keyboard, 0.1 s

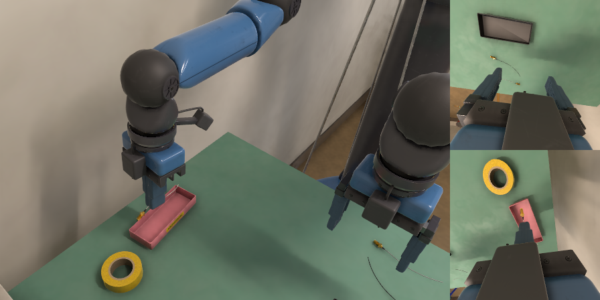R -97 480 415, -4 100 -6, -72 1 70, 0. L 223 436 314, 0 100 0, -77 0 64, 94. Camera 553, 3 66 75, 100 -4 0

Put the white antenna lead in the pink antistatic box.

-
